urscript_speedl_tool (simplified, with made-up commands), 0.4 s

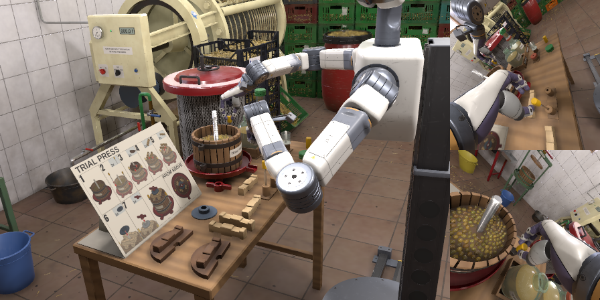R -17 550 1688, -7 99 9, -92 -10 39, 10, tips 16 35 124, 25 59 125, 7 61 125, -10 43 56, -22 42 51. L 94 579 1367, 1 99 14, -7 14 -99, 36, tips 15 -21 125, 24 -72 126, 6 -72 126, -10 -40 66, -21 -39 60. Base. Camera 1530, -2 38 92, 100 7 0

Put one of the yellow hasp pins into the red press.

right: speedl(in_tool([0.003, -0.004, 0.036, 0.00, 0.00, 0.02]), a=5)
right: rq_move(229)
right: set_thumb([-0.003, -0.032, 0.009])
right: set_index([0.004, 0.017, 0.003])
right: set_middle([0.001, 0.017, 0.004])
right: set_ring([0.000, 0.000, 0.000])
right: set_little([0.000, 0.000, 0.000])
left: speedl(in_tool([0.000, 0.000, 0.000, 0.00, 0.00, 0.00]), a=5)
left: rq_move(159)
left: set_thumb([0.000, 0.000, 0.000])
left: set_index([0.000, 0.000, 0.000])
left: set_middle([0.000, 0.000, 0.000])
left: set_ring([0.000, 0.000, 0.000])
left: set_little([0.000, 0.000, 0.000])
set_base([0.000, 0.000, 0.000])
